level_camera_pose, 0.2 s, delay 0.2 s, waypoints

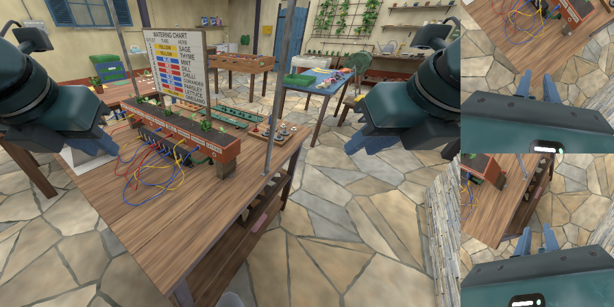R 222 166 253, 0 87 49, 100 -1 1, 25. L -218 170 254, 0 86 51, 100 0 0, 25. Base. Head 0 35. Camera 579, 0 58 82, 100 0 0
R555542313500587549600499501025 L445542313500586551600500500025 B500500500 E500500

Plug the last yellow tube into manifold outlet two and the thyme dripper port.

R555542313500587549600500500025 L446543313500586551600500499025 B542441547
